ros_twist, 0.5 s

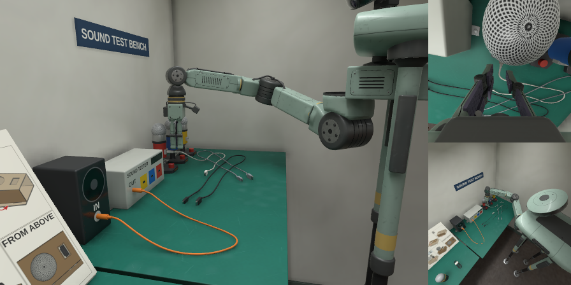R 793 41 913, 1 2 -100, 45 -89 -1, 25. Base. Camera 169 897 1145, 47 -86 -22, -88 -48 -1

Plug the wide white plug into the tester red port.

twist: {linear: {x: -0.084, y: -0.017, z: -0.001}, angular: {x: -0.02, y: 0.01, z: 1.18}}
gripper: {position: 0.025}
cmd_vel: {linear: {x: 0.000, y: 0.000}, angular: {z: 0.000}}
